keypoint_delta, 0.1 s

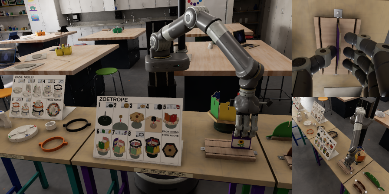R 396 556 814, -1 100 -7, -22 -7 -97, 11, tips 0 -18 176, 30 16 178, 0 16 178, -30 16 178. Base. Camera 673, -3 40 91, 100 7 0

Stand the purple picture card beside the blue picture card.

R502500507495500482499499499t500505500i500494500m500495500r500495500 B500500500
